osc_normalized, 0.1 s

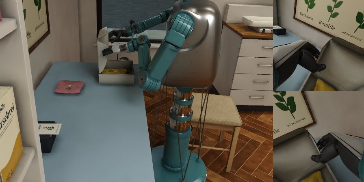R 526 -194 205, 39 79 -47, 90 -44 0, 37, tips 15 23 124, 21 77 125, 4 73 125. L 463 25 205, 75 -47 -47, -53 -85 1, 39, tips 15 -23 124, 21 -78 125, 4 -74 125. Base. Camera -11 1495 710, 18 -88 -44, -97 -22 5

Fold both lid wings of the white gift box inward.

[0.000, -0.004, -0.002, -0.001, 0.000, 0.073, 0.17, 0.000, 0.000, 0.000, 0.000, 0.000, 0.000, 0.000, 0.000, 0.000, -0.004, 0.004, 0.003, 0.000, -0.001, -0.072, 0.15, 0.000, 0.000, 0.000, 0.000, 0.000, 0.000, 0.002, 0.008, 0.000, 0.000, 0.000, 0.000]
